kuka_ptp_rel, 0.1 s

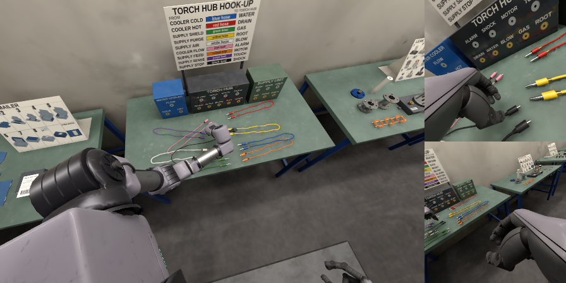R joints 0 42 123 76 -74 28, 422 -243 278, -29 63 -72, 95 27 -14, 22, tips 15 29 124, 22 66 125, 5 66 125, -11 40 66, -27 38 60. L joints 9 9 76 -28 -78 89, 465 450 62, 7 1 -100, -9 -100 -1, 22, tips 15 -28 125, 22 -65 126, 5 -65 125, -11 -40 66, -27 -38 60. Torso joints 632. Base. Head 58 62. Camera 194 54 876, 25 40 -88, 85 -53 0

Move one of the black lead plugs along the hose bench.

R: PTP_REL {A1 -0.04, A2 0.06, A3 0.02, A4 0.03, A5 0.05, A6 0.00}
R: GRIP(22.0)
L: PTP_REL {A1 0.01, A2 -0.07, A3 -0.70, A4 -0.15, A5 0.59, A6 0.35}
L: GRIP(22.3)
